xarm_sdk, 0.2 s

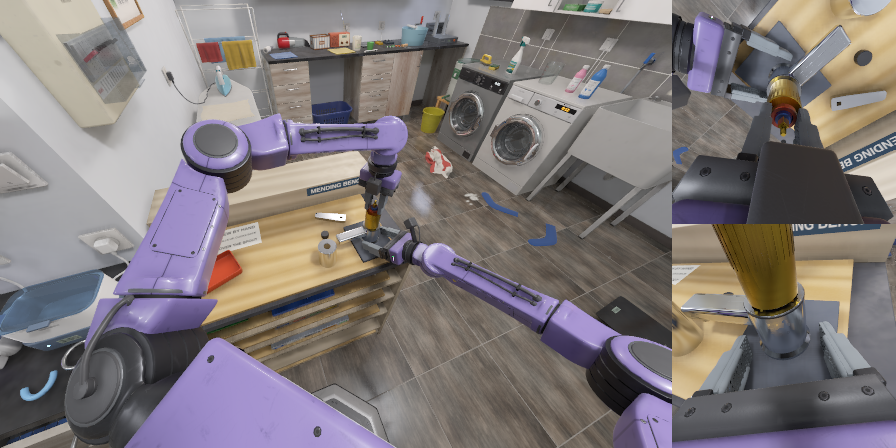R 581 117 41, 33 86 -39, 93 -35 0, 78. L 589 139 166, 0 0 -100, 9 100 0, 29. Base. Head 26 48. Camera 116 33 611, 60 29 -74, 44 -90 0
right.set_servo_cartesian([580.8, 116.8, 41.1, 179.9, -67.0, 69.3])
right.set_gripper_position(705)
left.set_servo_cartesian([589.3, 138.7, 165.9, 179.9, 0.0, 174.7])
left.set_gripper_position(264)
base.move(0.0, 0.0, 0.0)
head.move(25.9, 48.0)

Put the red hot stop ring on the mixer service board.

right.set_servo_cartesian([581.0, 116.3, 24.4, 179.7, -64.9, 69.7])
left.set_servo_cartesian([592.3, 139.6, 192.2, 180.0, 0.0, 174.7])
left.set_gripper_position(192)
base.move(0.2, 0.0, 0.0)
